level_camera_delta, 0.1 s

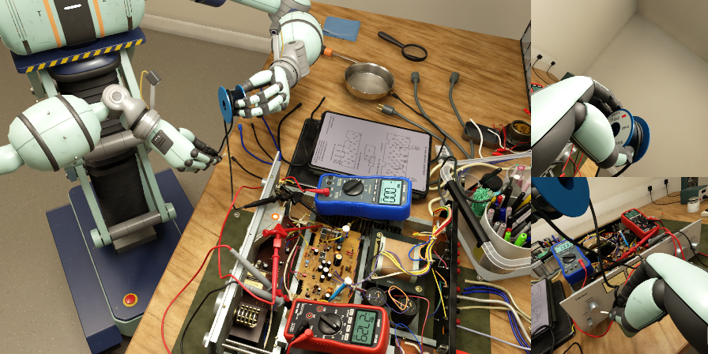R -73 718 677, 67 66 34, 45 1 -89, 0, tips 17 40 123, 16 56 125, 7 45 63, -10 42 56. L -26 561 666, -85 8 -52, -47 31 82, 37, tips 15 -20 123, 24 -73 125, 5 -71 125, -10 -43 56. Camera 879, 4 75 66, 100 -5 0

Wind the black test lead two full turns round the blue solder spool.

R487483525497500508501t504537478i509462475m500500500r500500500 L500499500500500500485t503475494i498512498m501510497r500501501
